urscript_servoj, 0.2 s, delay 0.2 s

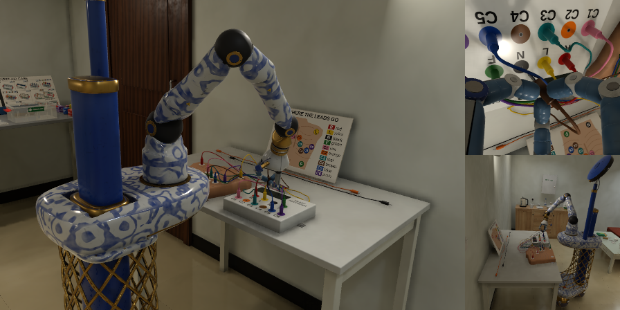R joints 86 42 52 124 -11 34 -93, 390 -154 134, 21 39 -90, 42 79 44, 10, tips 0 -12 132, 13 6 132, -11 6 132. Torso joints 592. Base. Camera -665 -981 614, 70 66 -28, 70 -72 3
servoj([1.4942, 0.7270, 0.9116, 2.1627, -0.1854, 0.5884, -1.6157])
rq_move(237)
set_thumb([0.000, -0.012, 0.132])
set_index([0.013, 0.006, 0.132])
set_middle([-0.011, 0.006, 0.132])
set_torso([0.592])
set_base([0.000, 0.000, 0.0000])

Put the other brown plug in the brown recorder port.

servoj([1.6014, 0.9379, 0.8749, 2.1807, -0.1961, 0.5106, -1.7455])
rq_move(255)
set_thumb([0.000, -0.011, 0.131])
set_index([0.007, 0.005, 0.129])
set_middle([-0.005, 0.005, 0.128])
set_base([0.000, 0.000, -0.0001])
